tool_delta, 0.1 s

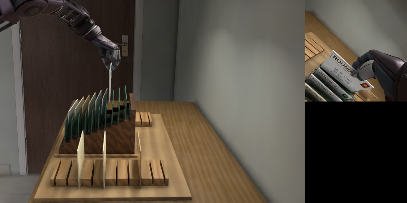R -137 228 1271, 8 100 -2, 99 -8 12, 0, tips 12 33 104, 20 45 105, 6 44 105, -9 34 48, -18 34 44. Base. Camera 521, 1 26 96, 100 -4 0

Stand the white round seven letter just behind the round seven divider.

R501498533501500502500t501512496i499495498m498492496r500501499l500501499 B500500500
